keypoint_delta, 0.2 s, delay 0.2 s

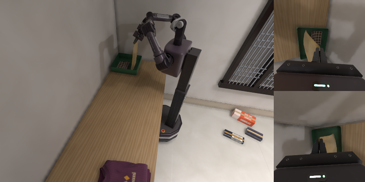R 40 723 1721, -38 84 40, 86 47 -18, 3. L -10 716 1479, -45 88 16, -86 -47 18, 3. Base. Camera 1145, 2 70 71, 100 -2 0

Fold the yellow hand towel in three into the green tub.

R514501501514510496507503498 L514501501514508494507502496 B500500500
